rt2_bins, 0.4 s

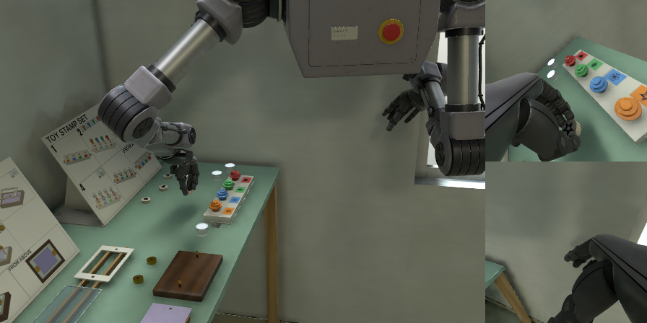R 361 -179 232, 10 57 -82, 98 -19 -1, 96, tips 15 -12 123, 26 105 124, 5 106 125, -16 106 122, -40 102 103. L 273 411 80, -1 -1 -100, -93 36 0, 20, tips 15 -27 124, 22 -63 125, 5 -62 125, -11 -41 59, -27 -38 55. Base. Camera -1129 215 759, 92 2 -39, 1 -100 -4

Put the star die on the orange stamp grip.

0 128 128 128 128 128 128 0 128 128 128 128 128 128 128 128 128 128 128 128 128 128 128 110 87 128 128 128 180 241 128 128 128 128 128 128 128 129 128 128 128 127 128 127 126 128 128 128
